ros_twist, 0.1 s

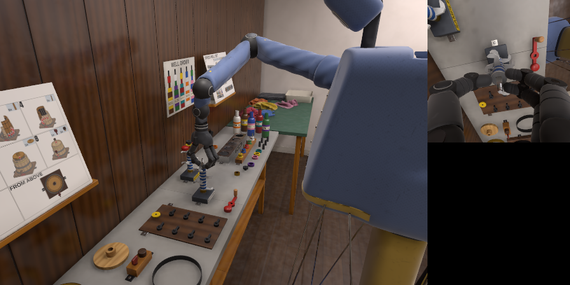R 650 10 169, -2 4 -100, -100 10 3, 21, tips 0 -23 158, 15 20 160, -15 20 160. Base. Camera 10 971 736, 48 -80 -36, -86 -51 -1

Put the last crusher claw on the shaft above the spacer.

twist: {linear: {x: -0.001, y: 0.003, z: -0.007}, angular: {x: 0.00, y: 0.00, z: 0.00}}
gripper: {position: 0.007}
thumb: {thumb_x: 0.000, thumb_y: 0.000, thumb_z: 0.000}
index: {index_x: 0.000, index_y: 0.000, index_z: 0.000}
middle: {middle_x: 0.000, middle_y: 0.000, middle_z: 0.000}
cmd_vel: {linear: {x: 0.000, y: 0.000}, angular: {z: 0.00}}
